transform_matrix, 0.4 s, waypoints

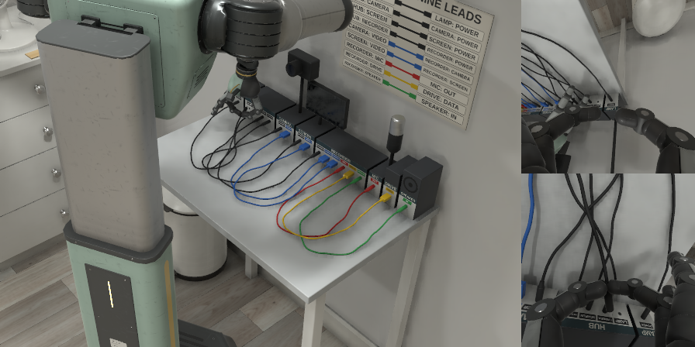R 517 -35 70, 4 11 -99, 4 99 11, 0, tips 0 -11 129, 23 77 146, 0 7 131, -23 77 146. L 507 184 161, 27 -44 -85, 79 61 -7, 15, tips 0 17 129, 23 -102 129, 0 -15 131, -23 -103 129. Base. Camera -1050 -670 1156, 75 27 -61, 36 -93 2
right matrix: -0.998 0.036 0.042 0.517 0.041 0.993 0.109 -0.035 -0.037 0.111 -0.993 0.070; gripper: 0.000; thumb: 0.000 -0.011 0.129; index: 0.023 0.077 0.146; middle: 0.000 0.007 0.131; ring: -0.023 0.077 0.146
left matrix: -0.557 0.786 0.269 0.507 0.652 0.615 -0.445 0.184 -0.515 -0.072 -0.854 0.161; gripper: 0.015; thumb: 0.000 0.017 0.129; index: 0.023 -0.102 0.129; middle: 0.000 -0.015 0.131; ring: -0.023 -0.103 0.129
base: 0.000 0.000 0.000

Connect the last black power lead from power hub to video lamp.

right matrix: -0.919 0.387 -0.079 0.551 0.382 0.921 0.078 -0.003 0.103 0.041 -0.994 0.056; thumb: 0.000 -0.004 0.126; middle: 0.000 -0.003 0.125
left matrix: -0.557 0.786 0.269 0.507 0.651 0.615 -0.445 0.185 -0.515 -0.073 -0.854 0.160; index: 0.023 -0.103 0.129; ring: -0.023 -0.103 0.130
base: 0.000 0.000 0.001
